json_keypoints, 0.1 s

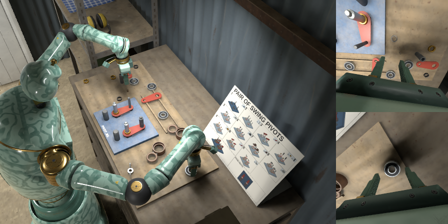R 597 -358 64, 0 0 -100, -30 -95 0, 70. L 515 190 144, 0 -1 -100, 13 99 -1, 39. Base. Camera 207 -960 1233, 28 59 -75, 90 -44 -1
{"right": {"points": [596.9, -358.4, 183.7, 610.6, -315.2, 63.9, 583.5, -401.0, 63.6]}, "left": {"points": [515.4, 191.0, 263.6, 519.0, 219.3, 143.4, 511.4, 160.5, 143.9]}, "base": [0.0, 0.0, 0.000]}

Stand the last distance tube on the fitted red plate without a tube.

{"right": {"points": [596.9, -358.3, 183.7, 610.6, -315.2, 63.7, 583.6, -401.1, 63.6]}, "left": {"points": [521.9, 251.4, 254.6, 525.2, 280.6, 134.6, 517.6, 221.8, 134.7]}, "base": [-0.1, 0.0, 0.000]}
